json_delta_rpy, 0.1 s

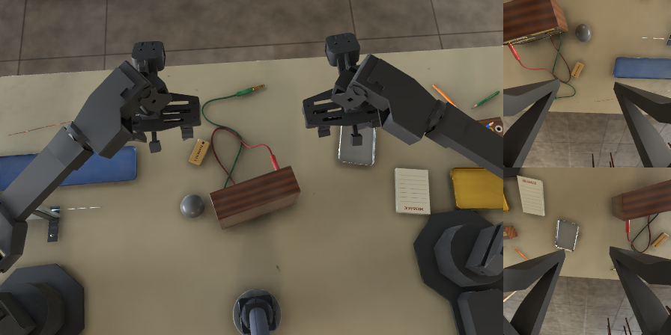R 300 -191 265, 7 -5 -100, -4 100 -5, 54. L 327 127 261, 3 1 -100, 7 100 1, 66. Camera 23 6 972, 30 -4 -95, -13 -99 0

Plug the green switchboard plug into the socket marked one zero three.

{"right": {"position": {"x": 11.4, "y": 8.5, "z": -9.3}, "rotation": {"roll": 1.1, "pitch": -0.9, "yaw": -4.4}, "grip": 0.68}, "left": {"position": {"x": -8.9, "y": -5.8, "z": -4.5}, "rotation": {"roll": -1.5, "pitch": -2.0, "yaw": -5.8}}}
